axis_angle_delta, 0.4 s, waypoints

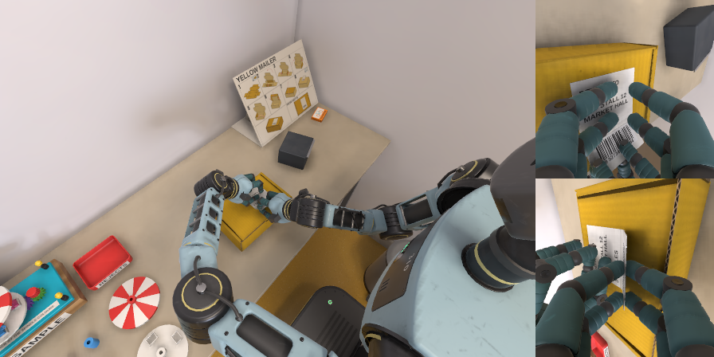R 486 -24 877, 70 -5 -71, -71 3 -70, 0, tips 19 -6 131, 19 6 132, -19 4 130, -19 -7 130. L 553 -43 879, -4 -67 -74, -4 -74 67, 10, tips 19 11 131, 19 -15 132, -19 -15 132, -19 11 131. Base. Camera 214 301 1595, 38 -46 -80, -75 -67 3

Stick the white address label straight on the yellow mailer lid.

right position: 0.0 0.0 0.0; thumb: 0.0 1.0 -0.4; index: 0.0 -1.5 -0.7; middle: 0.0 -1.3 -0.7; ring: 0.0 1.3 -0.6
left position: 0.1 1.4 -1.4; rotation: -0.52 0.54 -0.66 0.2; gripper: 0.9; thumb: 0.0 0.0 0.0; index: 0.0 0.1 0.0; middle: 0.0 0.3 -0.1; ring: 0.0 0.0 0.0
base: 0.0 0.0 0.0
